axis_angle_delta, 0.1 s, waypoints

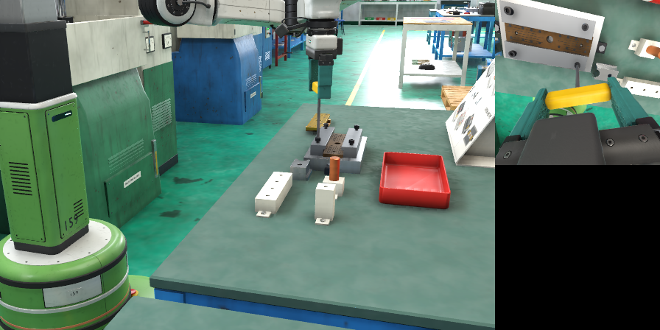R 713 -33 182, 0 0 -100, 39 -92 0, 83. Base. Camera 911 -1238 398, -28 91 -31, 96 29 -1

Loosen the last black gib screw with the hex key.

position: -0.1 0.0 -0.1; rotation: 0.00 0.00 1.00 27.5; gripper: 7.3
base: 0.0 0.0 0.0
